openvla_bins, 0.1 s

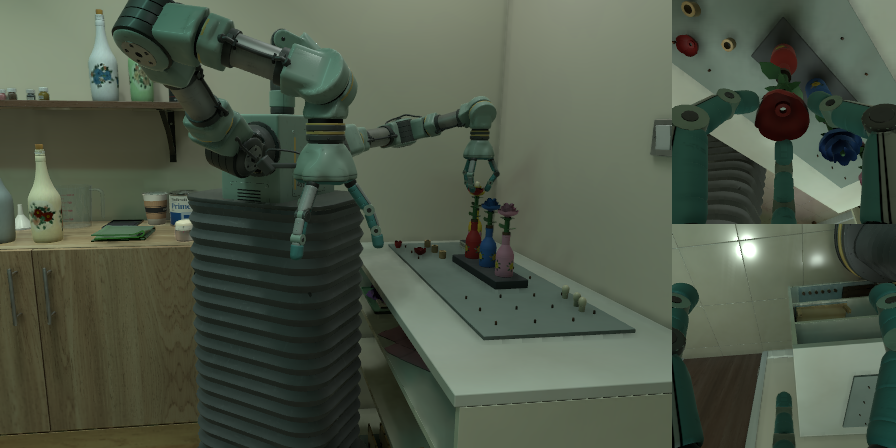R -17 25 792, -1 98 19, 47 -16 87, 142, tips 0 -82 147, 71 41 147, -71 41 147. L 451 -118 1632, -1 98 18, 99 3 -11, 48, tips 0 31 146, 28 -16 147, -29 -17 146. Base. Camera 451, 1 -98 -19

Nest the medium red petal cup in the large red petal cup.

128 128 128 128 128 128 255 128 128 128 128 128 128 128 128 128 128 134 129 128 128 128 85 128 128 128 128 128 128 128 128 128 128 128 128
